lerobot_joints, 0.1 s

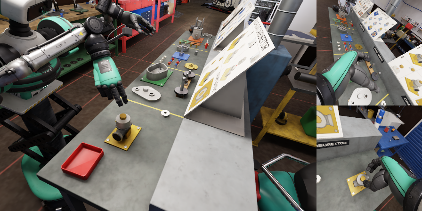R joints 119 37 -81 103 70 -110 120, 559 -128 193, 17 20 -97, 55 -83 -7, 32, tips 15 24 124, 23 71 125, 6 71 125, -10 40 66, -21 39 59. L joints 98 74 -48 133 52 -98 142, 522 277 307, 82 -34 -46, -32 -94 13, 96, tips 15 12 123, 21 -106 124, 4 -106 125, -13 -107 122, -28 -104 102. Torso joints 165. Camera 762 -558 537, -13 77 -62, 97 24 9
{"right_j1.pos": 118.8, "right_j2.pos": 36.7, "right_j3.pos": -81.5, "right_j4.pos": 102.8, "right_j5.pos": 70.0, "right_j6.pos": -110.4, "right_j7.pos": 119.5, "right_grip.pos": 33, "right_thumb_x.pos": 15.2, "right_thumb_y.pos": 24.0, "right_thumb_z.pos": 124.1, "right_index_x.pos": 23.3, "right_index_y.pos": 71.0, "right_index_z.pos": 125.4, "right_middle_x.pos": 5.9, "right_middle_y.pos": 71.1, "right_middle_z.pos": 125.2, "right_ring_x.pos": -10.1, "right_ring_y.pos": 40.3, "right_ring_z.pos": 65.5, "right_little_x.pos": -21.4, "right_little_y.pos": 39.3, "right_little_z.pos": 59.4, "left_j1.pos": 98.0, "left_j2.pos": 73.5, "left_j3.pos": -47.8, "left_j4.pos": 133.2, "left_j5.pos": 52.3, "left_j6.pos": -97.7, "left_j7.pos": 141.9, "left_grip.pos": 100, "left_thumb_x.pos": 15.0, "left_thumb_y.pos": 12.0, "left_thumb_z.pos": 123.1, "left_index_x.pos": 21.1, "left_index_y.pos": -105.7, "left_index_z.pos": 124.2, "left_middle_x.pos": 4.0, "left_middle_y.pos": -106.2, "left_middle_z.pos": 125.3, "left_ring_x.pos": -12.6, "left_ring_y.pos": -106.9, "left_ring_z.pos": 121.6, "left_little_x.pos": -28.2, "left_little_y.pos": -104.4, "left_little_z.pos": 102.2, "t1.pos": 165.2}

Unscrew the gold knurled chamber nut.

{"right_j1.pos": 121.5, "right_j2.pos": 32.1, "right_j3.pos": -89.5, "right_j4.pos": 97.1, "right_j5.pos": 72.3, "right_j6.pos": -111.3, "right_j7.pos": 116.7, "right_grip.pos": 38, "right_thumb_x.pos": 15.2, "right_thumb_y.pos": 21.1, "right_thumb_z.pos": 124.5, "right_index_x.pos": 23.4, "right_index_y.pos": 71.9, "right_index_z.pos": 125.4, "right_middle_x.pos": 5.9, "right_middle_y.pos": 72.8, "right_middle_z.pos": 125.5, "right_ring_x.pos": -10.1, "right_ring_y.pos": 40.4, "right_ring_z.pos": 65.7, "right_little_x.pos": -21.2, "right_little_y.pos": 39.4, "right_little_z.pos": 59.8, "left_j1.pos": 97.9, "left_j2.pos": 73.6, "left_j3.pos": -47.8, "left_j4.pos": 133.2, "left_j5.pos": 52.3, "left_j6.pos": -97.6, "left_j7.pos": 141.9, "left_grip.pos": 100, "left_thumb_x.pos": 15.0, "left_thumb_y.pos": 12.0, "left_thumb_z.pos": 123.1, "left_index_x.pos": 21.1, "left_index_y.pos": -105.7, "left_index_z.pos": 124.2, "left_middle_x.pos": 4.0, "left_middle_y.pos": -106.2, "left_middle_z.pos": 125.3, "left_ring_x.pos": -12.6, "left_ring_y.pos": -106.9, "left_ring_z.pos": 121.6, "left_little_x.pos": -28.2, "left_little_y.pos": -104.4, "left_little_z.pos": 102.2, "t1.pos": 165.4}
